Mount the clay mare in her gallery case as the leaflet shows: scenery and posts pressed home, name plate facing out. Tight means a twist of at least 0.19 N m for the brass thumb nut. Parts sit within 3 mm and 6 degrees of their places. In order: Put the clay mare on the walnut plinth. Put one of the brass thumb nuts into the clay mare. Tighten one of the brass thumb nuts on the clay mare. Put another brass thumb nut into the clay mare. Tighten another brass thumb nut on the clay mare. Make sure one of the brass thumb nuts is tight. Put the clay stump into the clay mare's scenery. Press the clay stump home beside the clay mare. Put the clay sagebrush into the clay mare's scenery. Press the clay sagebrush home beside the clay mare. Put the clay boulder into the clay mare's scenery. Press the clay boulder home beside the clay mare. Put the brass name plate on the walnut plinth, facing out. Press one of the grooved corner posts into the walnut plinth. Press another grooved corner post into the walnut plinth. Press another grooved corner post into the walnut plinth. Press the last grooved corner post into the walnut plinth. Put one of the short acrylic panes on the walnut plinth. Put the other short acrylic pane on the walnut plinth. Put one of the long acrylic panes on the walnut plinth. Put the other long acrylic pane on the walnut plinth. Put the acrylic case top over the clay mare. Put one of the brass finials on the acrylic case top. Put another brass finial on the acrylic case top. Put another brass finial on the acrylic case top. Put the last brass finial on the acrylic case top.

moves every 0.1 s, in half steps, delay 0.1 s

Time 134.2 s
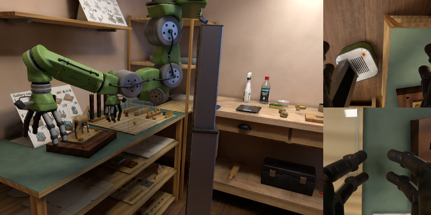C513 R434611636506600495455498411027t518479647i518522647m482521647r482479647e501567614 L407576457500600500412500548126t518574647i518426647m482426647r482574647e472534494

R506506589504566500500
R506504589505564502500
R506504589505564502500
R507504590504566500500
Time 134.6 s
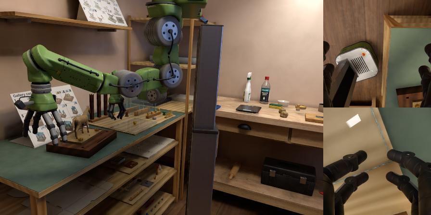C513 R435612655503600495419499441027t518479647i518522647m482521647r482479647e497567619 L407576457500600500412500548126t518574647i518426647m482426647r482574647e472534494

R508502592503566501500
R507502595504566500500
R509500598504566500500
R509500603504566500500
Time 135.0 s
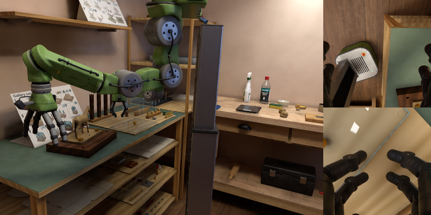C513 R435614677501600496400501491027t518479647i518522647m482521647r482479647e491564630 L407576457500600500412500548126t518574647i518426647m482426647r482574647e472534494

R511500606504564500500
R510498609504564500500
R511496611504560500500
R510496609504556500500
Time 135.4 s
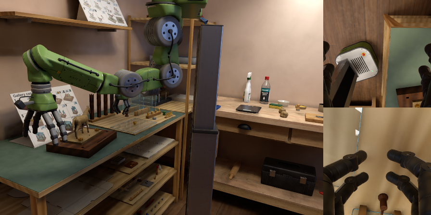C513 R437614696500600497405501532027t518479647i518522647m482521647r482479647e487560640 L407576457500600500412500548126t518574647i518426647m482426647r482574647e472534494

R509496594504546500500
R509496576504534500500
R506498553504520500500
R504498534503510501500
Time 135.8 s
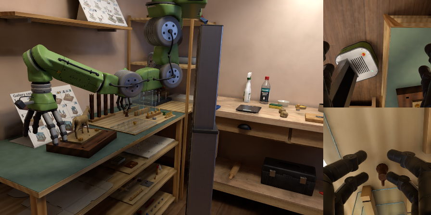C513 R438614717500600499421501562027t518479647i518522647m482521647r482479647e482551654 L407576458500600500412500548126t518574647i518426647m482426647r482574647e472534494

R503498514
hold
hold
hold
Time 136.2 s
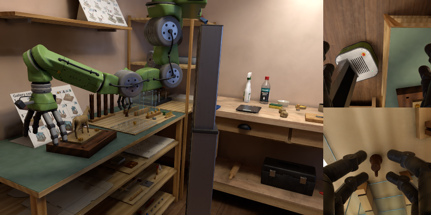C513 R438614722500600499424500565027t518479647i518522647m482521647r482479647e481548657 L407576457501600500412500548126t518574647i518426647m482426647r482574647e472534494

hold
hold
R501498497
R500498496
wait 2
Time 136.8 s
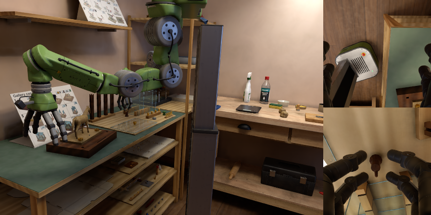C513 R438614721500600500424500565027t518479647i518522647m482521647r482479647e481548657 L407576457501600500412500548126t518574647i518426647m482426647r482574647e472534494

hold
R505508497
R507518496
R507528496
R504532498502500499500
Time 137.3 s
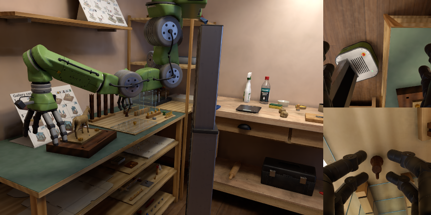C513 R439616721500600500424500565027t518479647i518522647m482521647r482479647e481549657 L407576457501600500412500548126t518574647i518426647m482426647r482574647e472534494

R502528499
R502518499
R502506499
R504502498
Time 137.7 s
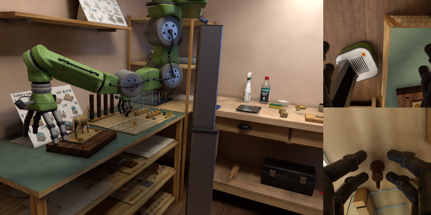C513 R439622721500600500424500565027t518479647i518522647m482521647r482479647e481549657 L407576457501600500412500548126t518574647i518426647m482426647r482574647e472534494

hold
Rt500503500i500497500m500497500r500503500
Rt500505500i500495500m500495500r500505500
Rt500505500
Rt500505500i500495500m500495500r500505500
